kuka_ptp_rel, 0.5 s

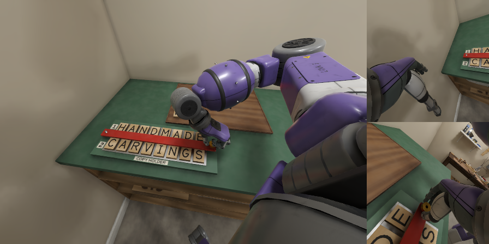R joints 118 67 -109 135 94 -110 -153, 275 -299 57, -1 0 -100, -72 -70 0, 24, tips 15 27 124, 24 66 126, 6 66 125, -10 40 66. L joints 89 56 -30 132 66 -109 54, 445 222 247, 0 0 -100, -100 0 0, 96, tips 15 12 123, 21 -106 124, 4 -106 125, -13 -107 122. Torso joints 418. Base. Head -40 47. Camera 152 -51 449, 52 -44 -73, -64 -76 0

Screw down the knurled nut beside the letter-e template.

R: PTP_REL {A1 -2.89, A2 7.48, A3 5.27, A4 -11.19, A5 16.15, A6 9.69, A7 24.78}
R: GRIP(4.9)
R: SET_thumb({thumb_x 1.6, thumb_y 10.8, thumb_z -2.7})
R: SET_index({index_x -0.9, index_y -5.8, index_z -1.7})
R: SET_middle({middle_x 0.0, middle_y -3.7, middle_z -1.4})
R: SET_ring({ring_x 0.0, ring_y 0.0, ring_z -3.1})
